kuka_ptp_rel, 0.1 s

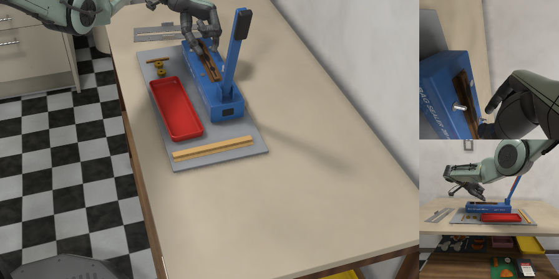R joints -50 39 47 -59 -94 35, 600 311 111, -1 -76 -64, 100 -3 1, 10, tips 20 35 149, 21 76 150, 8 53 89, -13 48 80. Torso joints 711. Camera 263 -754 838, 22 69 -69, 95 -31 -1

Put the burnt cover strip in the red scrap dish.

PTP_REL {A1 -0.04, A2 0.53, A3 -2.02, A4 0.07, A5 0.73, A6 1.29}
GRIP(10.6)
